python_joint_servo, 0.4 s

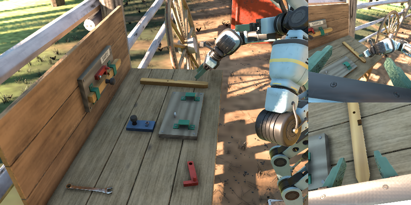R joints 92 44 -65 127 -141 98 75, 532 -198 76, 63 -8 -77, -13 -99 0, 59. L joints 111 44 -12 137 -85 86 32, 347 145 437, 57 -77 -29, -82 -56 -12, 110. Torso joints 390. Base. Camera 535 1190 812, 14 -83 -54, -99 -11 -9
right.servo_j([1.603, 0.772, -1.129, 2.210, -2.462, 1.716, 1.315])
right.gripper.move(0.059)
left.servo_j([1.934, 0.774, -0.207, 2.390, -1.486, 1.501, 0.565])
left.gripper.move(0.110)
torso.move(0.390)
base.move(0.000, 0.000, 0.000)

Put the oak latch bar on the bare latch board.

right.servo_j([1.588, 0.745, -1.149, 2.204, -2.510, 1.743, 1.363])
